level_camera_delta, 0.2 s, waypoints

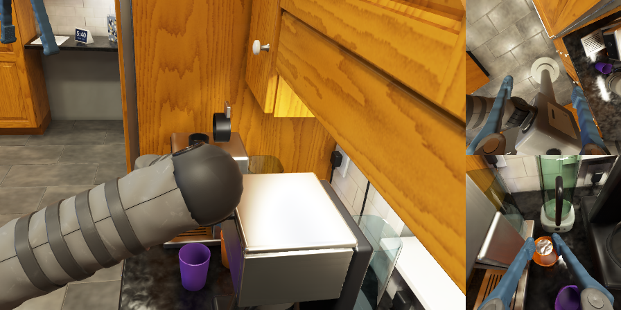R 54 594 715, 72 64 25, 32 0 -95, 35. L -427 236 844, 0 100 0, 88 0 -47, 124. Camera 723, 4 50 87, 100 -8 0

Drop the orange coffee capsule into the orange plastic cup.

R501514500500500500510
